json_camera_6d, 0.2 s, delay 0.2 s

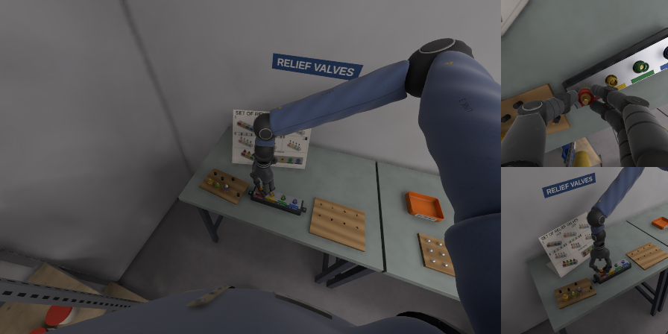R 51 100 889, 0 63 77, 62 61 -50, 19, tips 0 -22 177, 15 19 178, -15 20 178. Base. Camera 825, 0 -64 -77
{"arm": {"position": [0.051, 0.100, 0.889], "rotation": [0.783, -0.479, 0.397, 0.622, 0.606, -0.495], "gripper": 0.019, "thumb": [0.000, -0.022, 0.177], "index": [0.015, 0.019, 0.178], "middle": [-0.015, 0.020, 0.178]}, "base": [0.000, 0.000, 0.000]}

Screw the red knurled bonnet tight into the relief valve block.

{"arm": {"position": [0.052, 0.100, 0.889], "rotation": [0.991, 0.103, -0.082, -0.131, 0.767, -0.629], "gripper": 0.004, "thumb": [0.000, -0.011, 0.173], "index": [0.015, 0.013, 0.176], "middle": [-0.015, 0.013, 0.176]}, "base": [0.000, 0.000, 0.000]}
